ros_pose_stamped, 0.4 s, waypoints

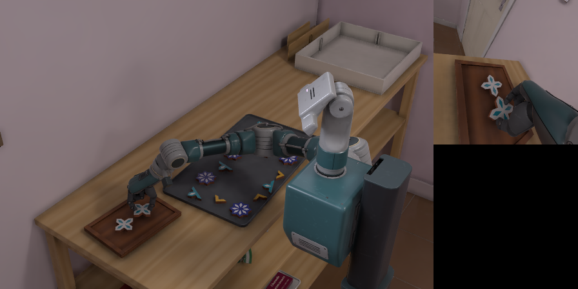R 608 124 883, 1 2 -100, 77 64 2, 19, tips 15 22 124, 15 67 125, 7 45 62, -10 43 56, -22 42 51. Base. Camera -396 1088 2091, 48 -66 -58, -81 -59 0
pose: {position: {x: 0.6079, y: 0.1242, z: 0.8831}, orientation: {x: 0.424, y: 0.906, z: 0.011, w: 0.002}}
gripper: {position: 0.0187}
thumb: {thumb_x: 0.0151, thumb_y: 0.0222, thumb_z: 0.1243}
index: {index_x: 0.0155, index_y: 0.0669, index_z: 0.1253}
middle: {middle_x: 0.0065, middle_y: 0.0449, middle_z: 0.0624}
ring: {ring_x: -0.0099, ring_y: 0.0425, ring_z: 0.0564}
little: {little_x: -0.0221, little_y: 0.0421, little_z: 0.0511}
base: {forward: 0.0000, left: 0.0000, turn_left: 0.000}

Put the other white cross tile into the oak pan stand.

pose: {position: {x: 0.6100, y: 0.1249, z: 0.8707}, orientation: {x: 0.428, y: 0.904, z: 0.006, w: -0.001}}
gripper: {position: 0.0036}
thumb: {thumb_x: 0.0171, thumb_y: 0.0342, thumb_z: 0.1213}
index: {index_x: 0.0162, index_y: 0.0558, index_z: 0.1226}
middle: {middle_x: 0.0065, middle_y: 0.0450, middle_z: 0.0623}
ring: {ring_x: -0.0101, ring_y: 0.0419, ring_z: 0.0565}
little: {little_x: -0.0218, little_y: 0.0422, little_z: 0.0510}
